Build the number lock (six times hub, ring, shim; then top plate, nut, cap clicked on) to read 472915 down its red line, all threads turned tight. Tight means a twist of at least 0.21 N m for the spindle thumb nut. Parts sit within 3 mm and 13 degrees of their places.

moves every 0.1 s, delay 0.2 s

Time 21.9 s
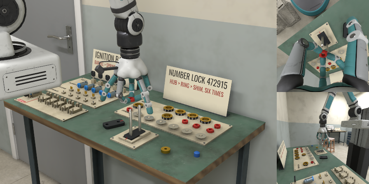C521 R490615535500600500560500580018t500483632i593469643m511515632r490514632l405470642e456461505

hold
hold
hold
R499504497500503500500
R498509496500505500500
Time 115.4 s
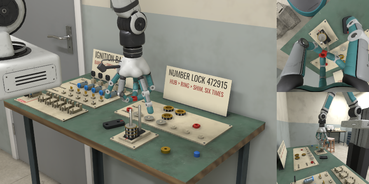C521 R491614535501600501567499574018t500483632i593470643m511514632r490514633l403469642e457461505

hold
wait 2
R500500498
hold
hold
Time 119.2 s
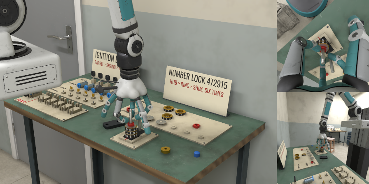C521 R489629534500600500566500575029t500477633i598468640m514518633r487517633l400468639e464470512

R508478509500504500500t500496500i505498496m503504500r497504500l494498495
R515487516500507501500t500492500i502499498m505507500r496507500
R522494525500510501500r496506500
R528498532500513500500i501500499
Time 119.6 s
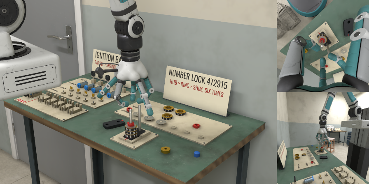C521 R492616537501600500569499572035t500474633i612464630m515520633r485520633l388464630e458462507

R533500538500515500500m501502500
R536499542500516500500
R537499543501517500500i502499498
R537500543501517499500
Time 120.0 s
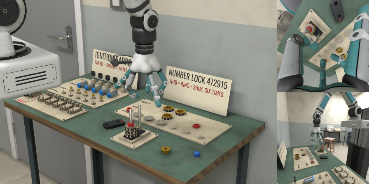C521 R505615552500600500583501556047t500468633i611464631m519525633r482525633l387463629e463470514

R537505542500516499500
R535512540500515500500i501500499
R530523535501513500500
R524531528501511499500
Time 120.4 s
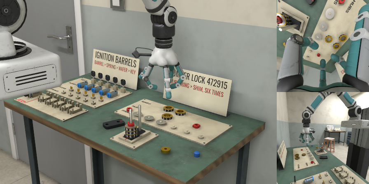C521 R519616570500600499593500537047t500468633i612463629m519525633r482525633l387463629e468481520

R517536519501508499500
R511538511501505499500i502499498
R506535505
R503528502501501499500
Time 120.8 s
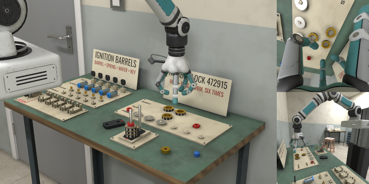C521 R531631583499600499598501519047t500468633i611464631m519525633r482525633l387463629e476505529

R501518500i501500499
R500511498
R500504499
hold
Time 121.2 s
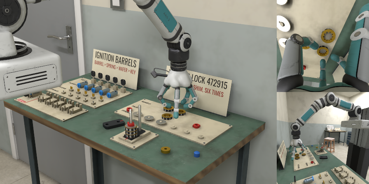C521 R532642585500600499598500517047t500468633i613463629m519525633r482525633l387463629e477512530

Ri502499498
hold
hold
R504501496i500500499r500499500
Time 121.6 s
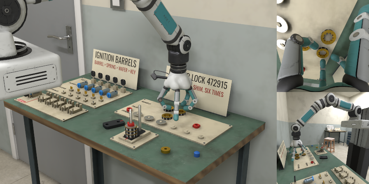C521 R532643585500600500598500518047t500468633i612464630m519525633r482525633l387463629e477513530

R507503494t500502499i498501502m498498499r502498499l503501502
R507507495t500501500i499500500m499499500r500499500l500501500
R504509497r501499500
R502509498t500502499i496501503m499498499r502498499l503501503
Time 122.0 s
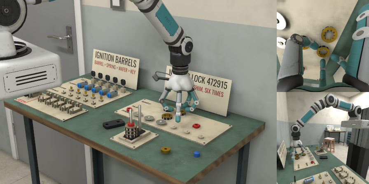C521 R534645583500600500598500518045t500469632i612464630m518525632r482524632l389464631e478516530

R500507498i495502504l506501505
Rt500500501i501500499m501500500r499501500l499499499
Rt500499501i503499498m501501501
Ri505498497r498502501
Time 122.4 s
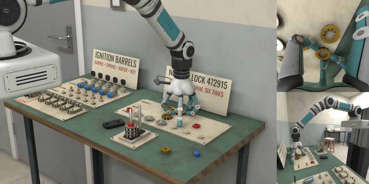C521 R535648583500600500598500518041t500471631i608465632m517523631r484523631l391465632e479519530

Rt500498501
Rt500501501m499500501r500499501
Rt500505501m497497501r503497501
Rm495494501r505494501
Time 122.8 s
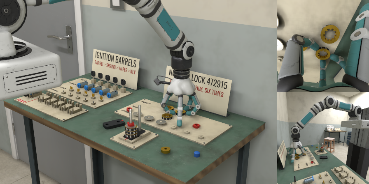C521 R535648583500600500598500518043t500471632i612463630m517524632r482524632l388463629e479519530

Rt500505500m497496500r503496500
Rt500499500m500499500r500499500
R499502498t500503498m499498498r501499498l501500501
Rt500506496i497501503m497496497r503497497l506502505
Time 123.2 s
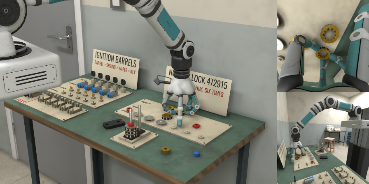C521 R535648583500600500598500518036t500474633i612463630m515521633r485521633l387463629e479518530

Rt500508495i494502505m496495496r504495496
Rt500507496i492503507l506502505
R499497498i493503506m496494497l506502505
R499494499i494502505
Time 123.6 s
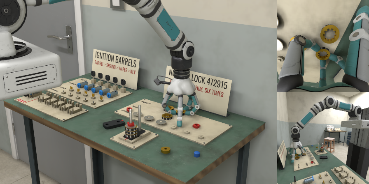C521 R535648583500600500598500518035t500475631i607465634m515521632r485521632l391465633e479519530

R500491499l506502505
R500489499i496501503l506502504
R500486499m497494497l506502504
R499483498l506502504
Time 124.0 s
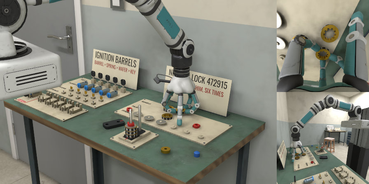C521 R535645583500600500598500518034t500475632i601467639m514521632r485520632l398467638e478516529

R498471497l507502504
R496461494500499500500r504495498l507502504
R492455489500497500500
R486455483500496501500l504501502
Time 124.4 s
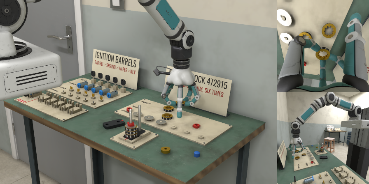C521 R534636583500600500598500518034t500475632i600468640m515521632r485520632l404469642e477510529

R479461477500494501500
R473470471500492500500
R469481465500491500500l502501501
R467490463500491501500
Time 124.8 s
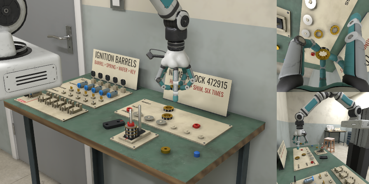C521 R525617573501600501596499527034t500475632i600468640m515520632r485520632l409470644e471485521

R466496462499490501500
R466499462499490500500
R466499462500490500500
R466499462500490501500
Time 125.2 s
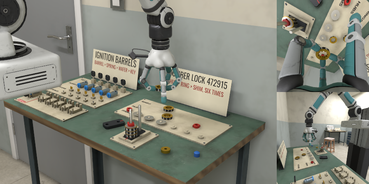C521 R513615559500600500592499540034t500475632i600468640m515520632r485520632l410471645e466474516

R467499463499491501500
R469499465499491500500
R474499470500492500500
R479499476500494500500
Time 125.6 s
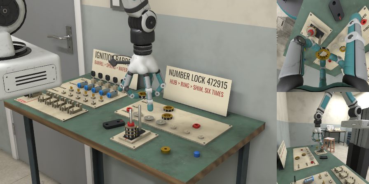C521 R496615541500600500584500554034t500475632i600468640m515520632r485520632l410471645e459464508

R486500484500496500500
R492500490
R497499495
hold
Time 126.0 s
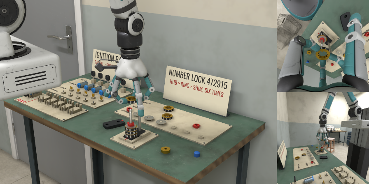C521 R490615535501600500580499559034t500475632i600468640m515520632r485520632l410471645e456461505

hold
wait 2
R499505499500498501500
R499512499500496501500
R500521499500497500500
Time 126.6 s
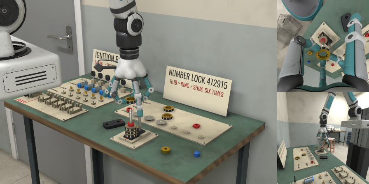C521 R489615534500600500580500560034t500475632i600468640m515520632r485520632l410471645e457461506

R500528499
R499529499
R499527498
R500521498
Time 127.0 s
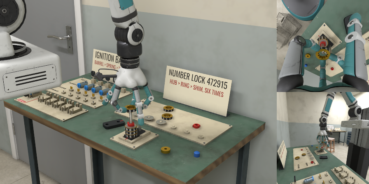C521 R489626534500600500578500562034t500475632i600468640m515520632r485520632l410471645e463469511

R500514499
R500510499
R500508498
hold
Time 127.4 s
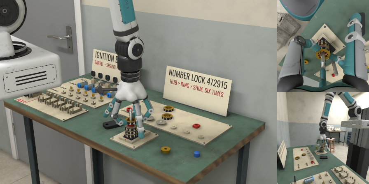C521 R489635534500600500578500562034t500475632i600468640m515520632r485520632l410471645e467475515

R500500499
hold
hold
hold
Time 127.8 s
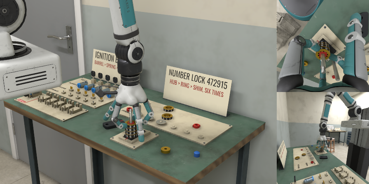C521 R489636534500600500578500562034t500475632i600468640m515520632r485520632l410471645e468476515

R499499499t500504498m498496498r502497498
R499498499t500501500m500499500r501499500
Rt500499500m500501500r500501500
R500498498m500501500
R500498498t500499499m500501499r499501499
R500496499t500499499m501501499
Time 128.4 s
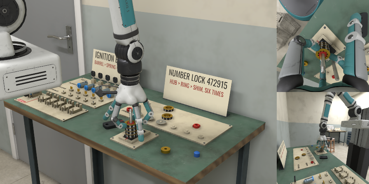C521 R489636534500600500578500562037t500474633i600468640m516521633r485521633l410471645e468475515

R500491499t500496499m503503499r497503499
R500485499t500496500m503503500r497503500
R500475499i506498496r498503501l490497494
R500466498r499502501l485495491
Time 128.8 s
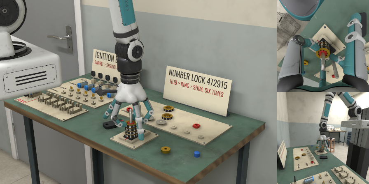C521 R489634534500600500578500562039t500472632i600468640m516522632r484522632l410471645e467474514

R500464499500501500500i510497491l481494488
R501469501500503500500t500500501i511497491m499499501r501499500l484495488
R506479506500510500500i509497492m499500500
R510488510500519500500t500503499i505498495m498498499r502497498l498499498
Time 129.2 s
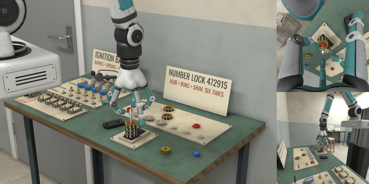C521 R489621534500600500579500562046t500469632i604466637m518525632r482525633l397467638e460464508

R515495515500528500500t500502500i504498496m499499500r501500500l497499498
R518498519500534500500t500501499i502499498m499498499r501498499l500499500
R520499521500539500500t500503498i501500500m498496498r502497498l504501504
R521499523500542500500t500500501i504499496m500500501r499501501l500500499
